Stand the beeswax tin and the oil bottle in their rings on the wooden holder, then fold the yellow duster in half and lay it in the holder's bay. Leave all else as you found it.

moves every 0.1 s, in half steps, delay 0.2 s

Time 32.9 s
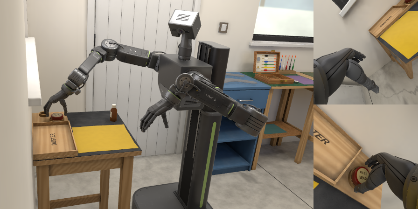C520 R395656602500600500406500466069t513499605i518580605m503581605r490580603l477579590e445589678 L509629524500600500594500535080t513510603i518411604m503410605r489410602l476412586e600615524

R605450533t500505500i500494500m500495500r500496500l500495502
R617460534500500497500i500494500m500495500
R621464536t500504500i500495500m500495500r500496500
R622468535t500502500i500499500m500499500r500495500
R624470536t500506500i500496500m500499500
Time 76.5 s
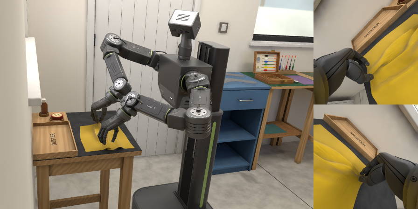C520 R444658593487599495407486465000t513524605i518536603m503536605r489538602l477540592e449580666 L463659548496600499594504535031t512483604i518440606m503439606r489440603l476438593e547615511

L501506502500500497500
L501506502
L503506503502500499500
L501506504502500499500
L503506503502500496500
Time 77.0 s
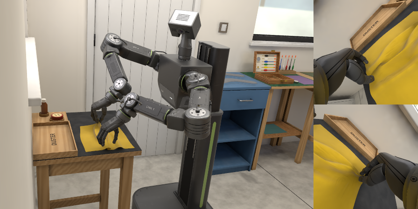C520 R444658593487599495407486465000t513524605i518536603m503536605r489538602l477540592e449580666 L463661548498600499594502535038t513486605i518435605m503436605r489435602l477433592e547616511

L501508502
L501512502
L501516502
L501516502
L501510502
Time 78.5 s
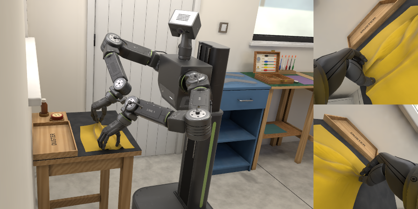C520 R444658594487599495407486465000t513524605i518536603m503536605r489538602l477540592e449580666 L465665549500600500594500535052t513493604i518428605m504429605r490430602l477428592e548617511

L510502505i500500501r500497500
L510502505500500500500t500511498i500494500m500487500r500492500l500493497
L510502505t499505500i500497500m500490500r500497500l500497499
L507502505i500493499m500486499r500493500l499494497
L507502505500500500500t500496502i500495500m500490500r500497500l499496498
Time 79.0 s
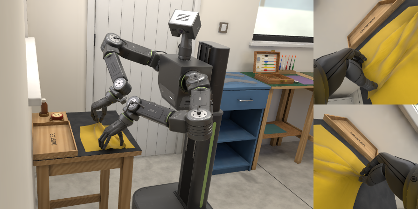C520 R444658594487599495407486465000t513524605i518536603m503536605r489538602l477540592e449580666 L467665550499600500594501535073t513506603i518421605m504420605r490422602l477422591e549617511

L507502505t500501501i500492499m500487499r500493500l499494497
L508502503498500501500i500498500l500494497
hold
L507500502t500504499m500505501
L505494503t500505498m500509501
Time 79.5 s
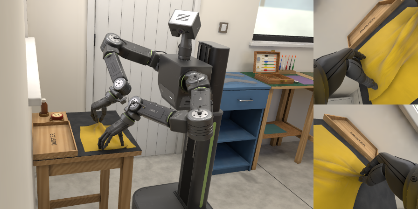C520 R443658594487599495407486465000t513524605i518536603m503536605r489538602l477540592e449580666 L468665550499600500594501535080t512504605i518413605m503404604r490414602l477417588e550617511

L505482503498502504500t500505499i500501500m500505501l499501500
L504474505498502507500t500496500i500507501m500507501r500506500l500506503
L504472505497500508500t500487500i500513500m500511500r500511500l500510504
L505480503497500508500t500487500i500512500m500512500r500511500l500512502
L507490505497500508500t500490500i500510500m500512500r500511500l500509501
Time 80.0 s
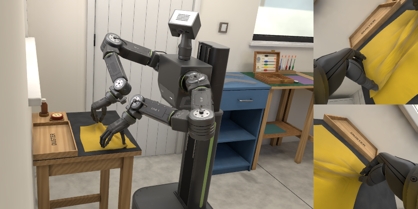C520 R444658593487599495407486465000t513524605i518536603m503536605r489538602l477540592e449580666 L469662550497600499594504534075t513504605i518418606m504414605r490417602l477420590e551616511

L507498505497500508500i500505500m500512500r500509500
L507502505497500508500t500494500i500504500m500505500r500504500
L507504505i500503500m500505500r500503500
L507504505t500494500i500503500m500501500
L505504503t501483497i500509499m500505499
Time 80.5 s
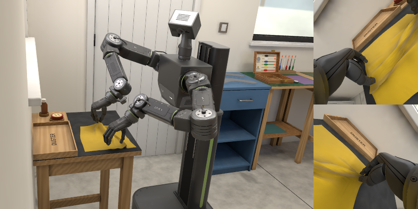C520 R444658594487599495407486465000t513524605i518536603m503536605r489538602l477540592e449580666 L470661551490599496593510534046t513490605i517431605m504430605r490431602l477431592e553616510

Lt500496500i500502500m500501500
Lt500504500i500498500m500501500
Lt499509501
hold
hold
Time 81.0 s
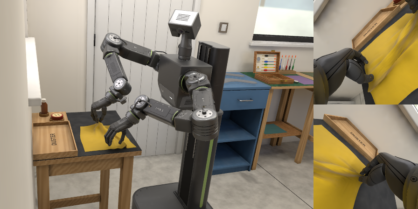C520 R444658594487599495407486465000t513524605i518536603m503536605r489538602l477540592e449580666 L470662551490599496593511534037t513484604i517435605m504433605r490432602l477431592e554616510

L498500501
L496506501
L496510501501500502500
L498512501
L501510502
L501508502
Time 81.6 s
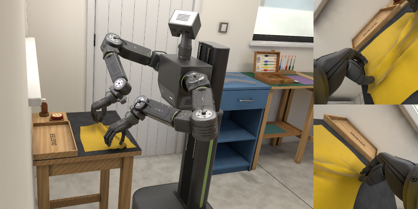C520 R444658594487599495407486465000t513524605i518536603m503536605r489538602l477540592e449580666 L470663551490599496593511534042t512488604i517433605m504433605r490432602l477431592e553617510

hold
L500502503
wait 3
L497504500497500500500t501500500
L490504498
L486504496
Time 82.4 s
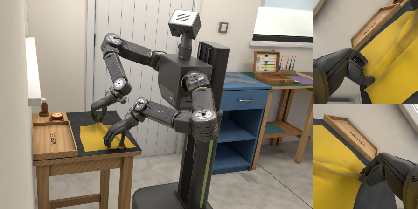C520 R444658594487599495407486465000t513524605i518536603m503536605r489538602l477540592e449580666 L469664551490599497593511535042t512488604i517433605m504433605r490432602l477431592e553617511

L483504496
L482504494
L482504494t501492500
L481504493t501488501
L482504494t501486500
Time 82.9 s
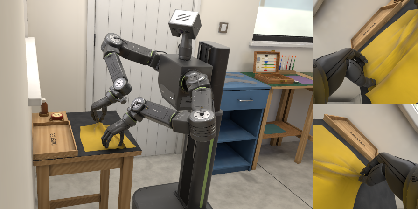C520 R444658594487599495407486465000t513524605i518536603m503536605r489538602l477540592e449580666 L467664550491599496593510534050t512496604i517433605m504433605r490432602l477431592e551618511

L486504496t501484500
Lt501483500
Lt502483499
Lt502483499
hold
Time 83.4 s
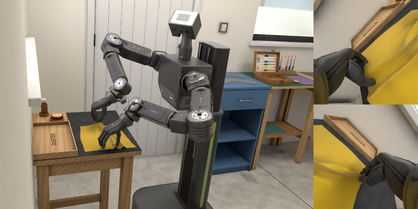C520 R444658594487599495407486465000t513524605i518536603m503536605r489538602l477540592e449580666 L464664549491599496593510534047t512493605i517433605m504433605r490432602l477431592e549618511

Lt502488499
hold
Lt501493499
Lt501495499
L498504501502498496500t501497499
